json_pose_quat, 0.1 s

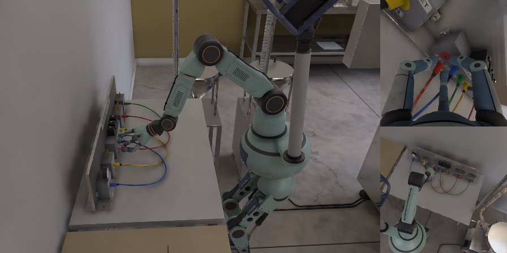R 630 35 916, 82 -9 -56, 19 -89 41, 31, tips 0 -23 147, 20 11 146, -21 12 146. Base. Camera 437 1266 1856, -7 -82 -57, -100 7 2
{"arm": {"position": [0.630, 0.035, 0.916], "rotation": [0.144, 0.865, 0.181, 0.446], "gripper": 0.031, "thumb": [0.000, -0.023, 0.147], "index": [0.020, 0.011, 0.146], "middle": [-0.021, 0.012, 0.146]}, "base": [0.000, 0.000, 0.000]}

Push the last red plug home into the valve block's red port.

{"arm": {"position": [0.623, 0.034, 0.910], "rotation": [0.150, 0.829, 0.191, 0.503], "gripper": 0.028, "index": [0.019, 0.011, 0.146], "middle": [-0.020, 0.011, 0.147]}}
